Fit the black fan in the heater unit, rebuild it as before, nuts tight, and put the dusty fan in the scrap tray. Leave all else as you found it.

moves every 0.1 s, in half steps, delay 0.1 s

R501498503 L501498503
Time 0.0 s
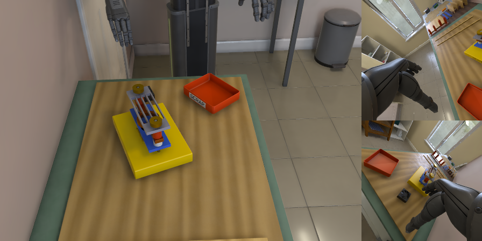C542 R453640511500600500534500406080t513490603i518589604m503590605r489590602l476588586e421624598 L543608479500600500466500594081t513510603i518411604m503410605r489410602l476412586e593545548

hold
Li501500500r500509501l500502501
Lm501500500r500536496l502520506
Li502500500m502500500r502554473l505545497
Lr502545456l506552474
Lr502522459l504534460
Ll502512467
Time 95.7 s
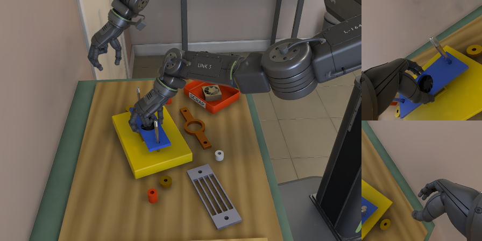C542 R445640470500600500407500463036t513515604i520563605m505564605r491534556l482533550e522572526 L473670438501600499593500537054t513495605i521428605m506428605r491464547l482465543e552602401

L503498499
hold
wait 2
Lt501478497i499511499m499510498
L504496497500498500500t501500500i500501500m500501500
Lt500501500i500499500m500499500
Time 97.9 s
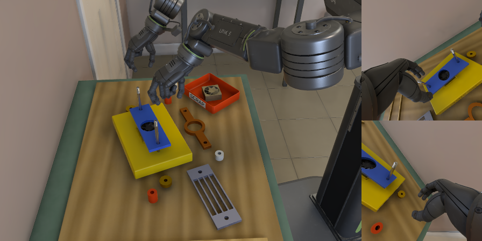C542 R469654487499600500406499467036t513515604i520563605m505564605r491534556l482533550e530574547 L491642432498600499595502531042t513488605i520434605m506433605r491466555l482467550e552580378

R569542550 L630532455500516496500t500499500i500503500m500503500r501500500l501500500e549492419
R568544547501504498500 L622548458502516496500t500492499i500506499m500506499r500500499l500500499e550516431
R567552545 L605578465502518496500t501482495i499512498m500512498r500499498l500499499e543536445
R562554542500504500500 L583600472501518498500t499503501i500499501m500500501r500500501l500500501e534550463
R551556537 L556616481501518498500i501496501
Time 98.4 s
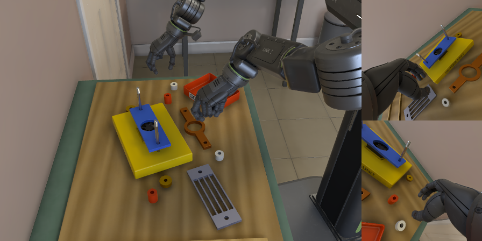C542 R483663497500600500405500468036t513515604i520563605m505564605r491534556l482533550e538578558 L516652423499600500598501519017t514472602i519443604m505442603r492466554l482467549e561577362

R539554529 L534618490501516498500i501493501l500500501
R527548518500502500500 L518602496501512498500
R517538511 L508578497500508500500e503544513
R509522504 L505546498
R504510500 L504522497
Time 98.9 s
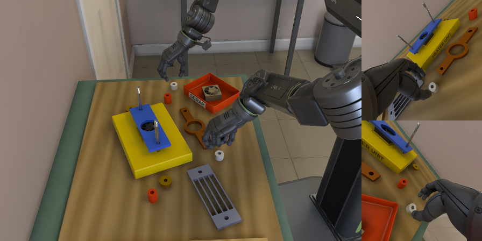C542 R490674501499600500405500470036t513515604i520563605m505564605r491534556l482533550e542585562 L521673421500600500599500510035t512484605i520437605m505437606r492466556l482467550e564590360

hold
hold
R503498499
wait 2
L502498501
R500498500
hold
L500500500
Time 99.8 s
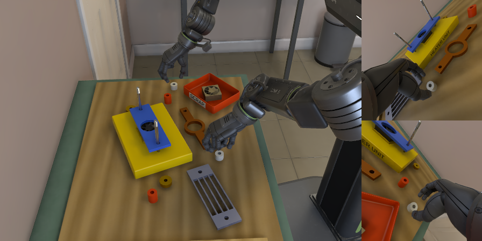C542 R490675502499600500405500470036t513515604i520563605m505564605r491534556l482533550e542585561 L521675421500600500600500510035t512484605i520437605m505437606r492466556l482467550e564591361

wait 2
L503498499
hold
R503508499 L503508499
R504524500 L504524500
R505538503t500505500i500495500m500496500 L504538500500502500500t501493500i500505500m500506500
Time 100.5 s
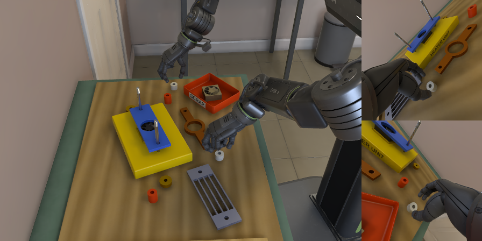C542 R490675502499600500405500470036t513515604i520563605m505564605r491534556l482533550e542586561 L521675421500600500600500510035t512484605i520437605m505437606r492466556l482467550e564591361

R504540502500500500500 L503540499
R504532500t500505500i500495500m500496500 L503532499t500493500i500505500m500506500
Rt500504500i500495500m500496500 Lt500494500i500505500m500506500
R503506499500500500500t500504500i500495500m500496500 Lt500495500i500505500m500506500
Ri500495500m500496500 Lt500494500i500505500m500506500
